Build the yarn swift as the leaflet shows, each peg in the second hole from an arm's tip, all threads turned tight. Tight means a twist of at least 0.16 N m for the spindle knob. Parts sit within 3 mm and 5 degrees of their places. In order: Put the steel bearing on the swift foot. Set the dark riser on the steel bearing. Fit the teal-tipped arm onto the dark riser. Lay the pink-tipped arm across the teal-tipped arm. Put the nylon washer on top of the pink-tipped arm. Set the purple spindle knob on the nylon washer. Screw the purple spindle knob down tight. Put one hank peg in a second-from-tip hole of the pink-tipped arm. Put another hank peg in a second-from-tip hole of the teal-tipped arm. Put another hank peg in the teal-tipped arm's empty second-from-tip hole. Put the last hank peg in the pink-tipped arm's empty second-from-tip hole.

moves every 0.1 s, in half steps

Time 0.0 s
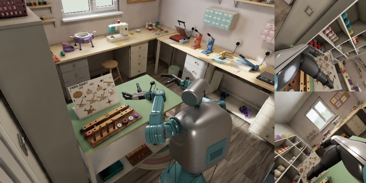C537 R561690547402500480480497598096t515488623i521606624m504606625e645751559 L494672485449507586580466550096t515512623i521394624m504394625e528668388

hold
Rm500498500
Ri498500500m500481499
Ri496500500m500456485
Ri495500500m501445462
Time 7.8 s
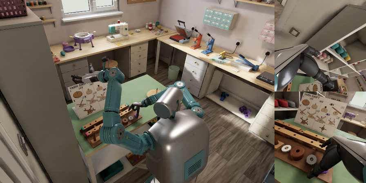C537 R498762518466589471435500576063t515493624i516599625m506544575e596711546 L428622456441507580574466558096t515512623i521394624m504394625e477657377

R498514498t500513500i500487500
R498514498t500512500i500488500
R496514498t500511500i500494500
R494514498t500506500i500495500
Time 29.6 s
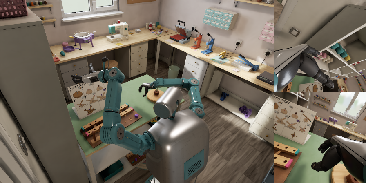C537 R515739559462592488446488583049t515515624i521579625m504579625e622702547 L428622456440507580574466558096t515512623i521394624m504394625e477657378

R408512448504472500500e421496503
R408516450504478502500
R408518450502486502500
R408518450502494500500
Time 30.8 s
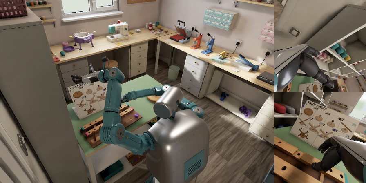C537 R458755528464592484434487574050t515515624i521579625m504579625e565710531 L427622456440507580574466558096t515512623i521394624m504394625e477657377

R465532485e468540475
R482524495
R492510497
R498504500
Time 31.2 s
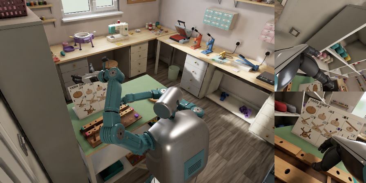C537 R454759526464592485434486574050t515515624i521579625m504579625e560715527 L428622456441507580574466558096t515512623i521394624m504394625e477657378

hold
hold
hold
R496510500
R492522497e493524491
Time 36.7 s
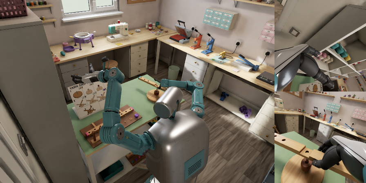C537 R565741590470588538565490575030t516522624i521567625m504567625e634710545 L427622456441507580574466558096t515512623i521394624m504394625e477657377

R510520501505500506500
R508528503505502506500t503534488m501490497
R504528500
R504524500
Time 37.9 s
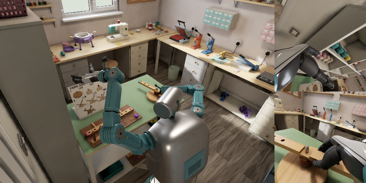C537 R566756591468586540566490574030t515522624i521567625m504567625e637716545 L428622456441507580574466558096t515512623i521394624m504394625e477657377

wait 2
R500500500t504527492i499484495m500492497
Rt501509498i499494499m500497499
Rt500499500i500501500m500501500
Rt500499500i500501500m500501500
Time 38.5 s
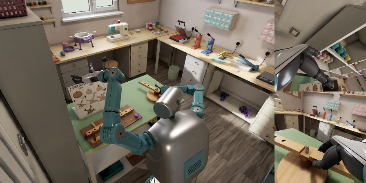C537 R566757591468586540566490574032t515521624i521568626m504568625e637716545 L428622456441507580574466558096t515512623i521394624m504394625e477657377

Rt500499500i501502500m500502500
Rt500499500i500502500m500502500
Rt500496500i500505500m500505500
Rt500498500
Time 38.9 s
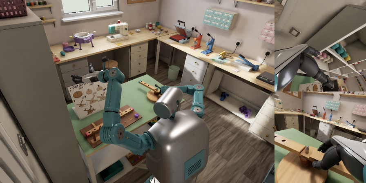C537 R566756591468586540566490574038t515519625i521572626m504571625e637716545 L428622456441507580574466558096t515512623i521394624m504394625e477657377

Rt500499500i500502500
Rt500501500
R500498498t500499500i500502500m500503500
R502492496t500496500i500505500m500505500
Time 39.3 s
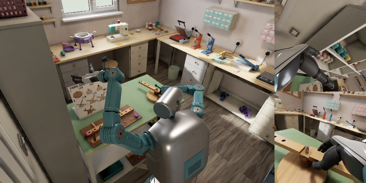C537 R566756590468586540566490574043t515517625i521575626m504576625e637716545 L428622456441507580574466558096t515512623i521394624m504394625e477657377

R507482493
R509472487498498500500
R507464485498496500500t500499500
R489462487498494500500
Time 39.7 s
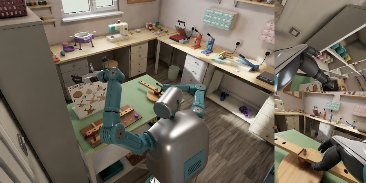C537 R567750588467586539565491575050t515514625i521579626m504579625e639715544 L428622456441507580574466558096t515512623i521394624m504394625e477657377

R463466491498490498500
R435472488496484498500
R417476485496478498500e445480513
R408480478496474498500e437480513
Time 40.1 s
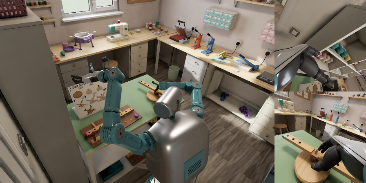C537 R552744585464587532554492584050t515514625i521579626m504579625e630711546 L428622456440507580574466558096t515512623i521394624m504394625e477657377

R406484470494470498500e439482509
R405490464492468497500
R407492458494466496500
R412496454494466496500
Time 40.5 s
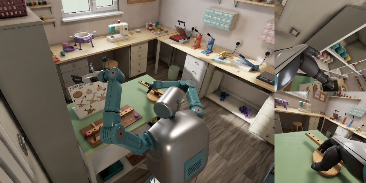C537 R532742576461590519532494595050t515514625i521579626m504579625e617709548 L428622456440507580574466558096t515512623i521394624m504394625e477657377

R414496453492466497500
R420498449492466497500e452492498
R422500445492464497500e456492496
R424502443492464497500e452496494
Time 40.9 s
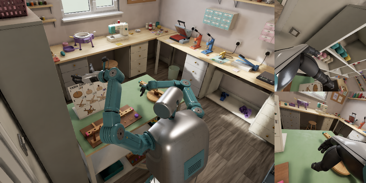C537 R514742564460592503506500600050t515514625i521579626m504579625e605707548 L427622456440507580574466558096t515512623i521394624m504394625e477657378

R426504444492466497500e451500492
R429506442494466498500e449500490
R429506440494464498500
R429508438492464497500
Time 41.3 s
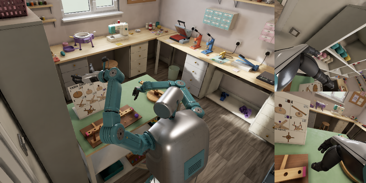C537 R498743550464593488480505598050t515514625i521579626m504579625e594707545 L428622456440507580574466558096t515512623i521394624m504394625e477656377

R427510436492466497500
R425514434492466497500
R425516432492466497500e438506475
R427520432494468498500e436506471
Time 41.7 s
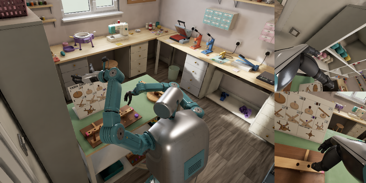C537 R483746535472592474456512589050t515514625i521579626m504579625e581709541 L427622456440507580574466558096t515512623i521394624m504394625e477657377

R427522432494470498500e435512464
R427528434494472498500e433518458
R431534438496474498500e439520457
R444540449496480500500e449518462
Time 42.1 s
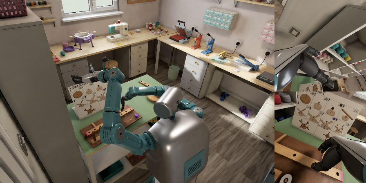C537 R468753521481592466439516578050t515514625i521579626m504579625e566713532 L427622456440507580574466558096t515512623i521394624m504394625e477657377

R459540462496486500500e464508469
R476530476498490500500e480502480
R489522487
R496512496
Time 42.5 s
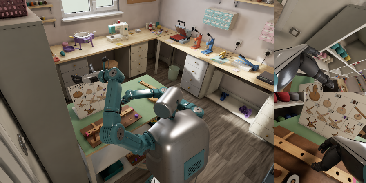C537 R463759516483591463435518574050t515514625i521579626m504579625e560714527 L427622456440507580574466558096t515512623i521394624m504394625e477657377

hold
R500500500
hold
hold
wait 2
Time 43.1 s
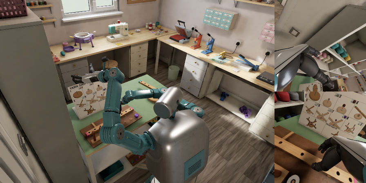C537 R463759516483591463435517574050t515514625i521579626m504579625e560715527 L428622456441507580574466558096t515512623i521394624m504394625e477657377

R500504498
R498512496
R495524490
R493534485
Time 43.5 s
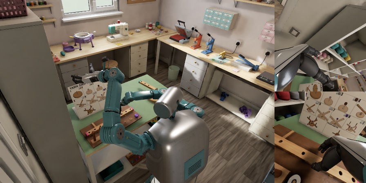C537 R462763515483591463435517574050t515514625i521579626m504579625e560716527 L428622456441507580574466558096t515512623i521394624m504394625e477657377

R493540483
R493538485t500503500i500497500m500497500
R495528490t500506500i500495500m500495500
R497518492i500494500m500495500
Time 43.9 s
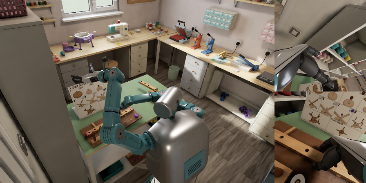C537 R461770512483591463435517574043t515518625i521575626m504575625e558720525 L427622456441507580574466558096t515512623i521394624m504394625e477657377

Rt500505500i500494500m500495500
Rt500504500i500494500m500495500
Rt500504500i500494500m500495500
Rt500505500i500494500m500501500
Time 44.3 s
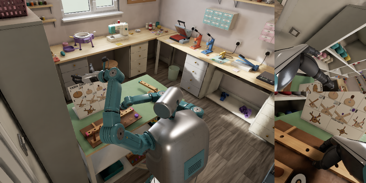C537 R461770512483591463435517574034t515521625i521569626m504571626e558721525 L428622456441507580574466558096t515512623i521394624m504394625e477657377

R500500500t501512498i500492498m500497499
Rt502524493i499485495m500492497
Rt503534488i499478492m501488496
hold
R500498500t503533488i499477492m500488496
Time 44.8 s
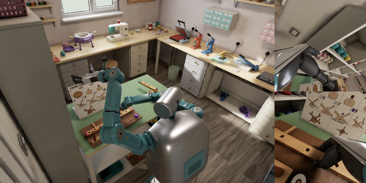C537 R461770511483591463435517574031t515524624i522569625m504570625e558721525 L428622456441507580574466558096t515512623i521394624m504394625e477657377

R500490500
R502478502
R509460509
R522448520e522468524
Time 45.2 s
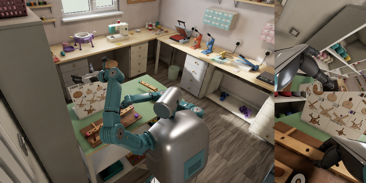C537 R462766512483591463435517574031t515524624i521569625m503570625e559719526 L427622456441507580574466558096t515512623i521394624m504394625e477657377

R541444540498498502500e543466542
R560446555
R571450564498498502500
R575458568500498504500
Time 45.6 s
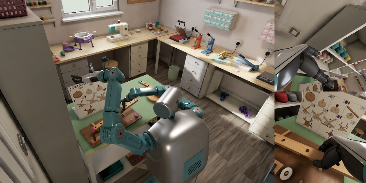C537 R474755523482591463434517573030t515524624i521568625m503570625e571713536 L428622456441507580574466558096t515512623i521394624m504394625e477657378

R574464570500498504500
R576466571498498502500e583490537
R578468571498496502500e584490531
R578470571498496504500e582496527
